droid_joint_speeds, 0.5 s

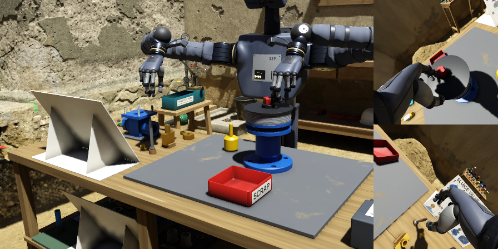R joints 112 66 -95 111 -101 72 -137, 541 -288 249, 0 0 -100, 100 9 0, 56, tips 15 11 124, 24 82 125, 6 82 125, -10 40 66, -21 39 60. L joints 112 56 -92 124 77 -77 61, 487 173 247, 0 0 -100, -98 18 0, 52, tips 15 -14 124, 22 -84 125, 6 -79 126, -10 -40 66, -22 -39 60. Torso joints 678. Camera 1776 532 536, -84 -47 -27, -48 88 -5

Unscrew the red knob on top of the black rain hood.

[0.00, -0.03, 0.00, -0.01, 0.00, 0.01, 0.01, 0.41, 0.000, 0.000, 0.000, 0.000, 0.000, 0.000, 0.000, 0.000, 0.000, 0.000, 0.000, 0.000, 0.000, 0.000, 0.000, -0.02, -0.30, -0.01, -0.10, -0.04, -0.02, 0.21, 0.49, 0.000, 0.000, 0.000, 0.002, 0.000, 0.000, 0.001, -0.003, -0.001, 0.000, 0.000, 0.000, 0.000, 0.000, 0.000, -0.001]
